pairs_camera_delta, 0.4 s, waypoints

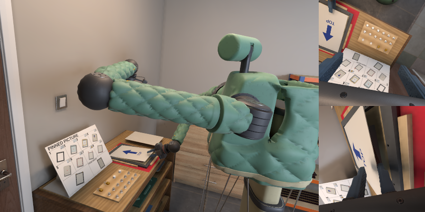R -73 364 1518, -86 34 38, 40 91 7, 24. L -173 -12 1148, -6 97 24, -14 23 -96, 110. Base. Camera 794, 6 -97 -25

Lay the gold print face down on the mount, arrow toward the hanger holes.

R: position x=-3 y=+7 z=+3 rotation rx=-6.8 ry=+4.1 rz=-17.6 | L: position x=+0 y=+0 z=+0 rotation rx=+0.0 ry=+0.0 rz=-0.1 | base forward=+0 left=+0 turn_left=+0.0
